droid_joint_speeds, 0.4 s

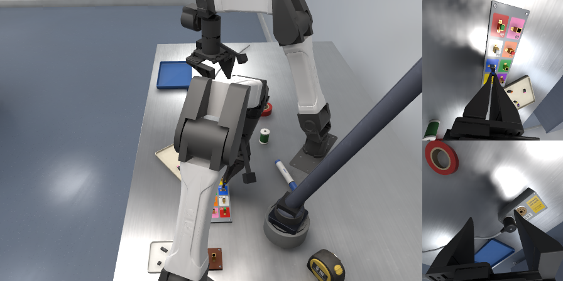R joints 0 24 76 79 90 3, 398 -294 116, 0 0 -100, 5 100 0, 75. L joints 74 28 88 67 104 21, 182 -15 41, 22 12 -97, 77 58 25, 5. Camera -146 482 687, 45 -60 -66, -80 -60 0

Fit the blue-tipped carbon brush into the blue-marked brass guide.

[0.00, 0.00, 0.00, 0.00, 0.00, 0.00, 0.00, -0.15, -0.52, 0.65, -0.65, -0.28, -0.12, 1.00]
